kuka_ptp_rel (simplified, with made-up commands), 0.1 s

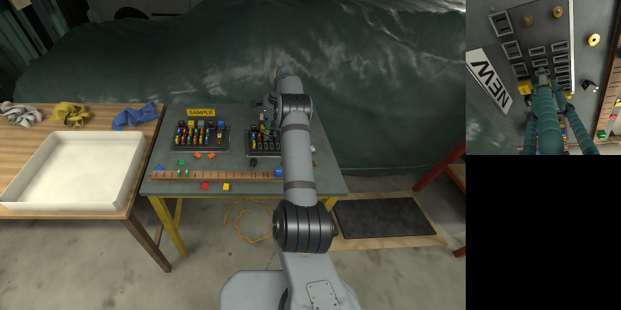R joints -8 11 65 42 -22 79 35, 751 4 67, 11 1 -99, -86 -50 -10, 34. Torso joints 785. Base. Head 0 49. Camera 13 169 757, 66 0 -75, 0 -100 0

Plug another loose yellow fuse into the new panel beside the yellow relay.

PTP_REL {A1 0.20, A2 -0.25, A3 0.57, A4 -0.67, A5 -0.06, A6 0.15, A7 0.00}
GRIP(25.2)
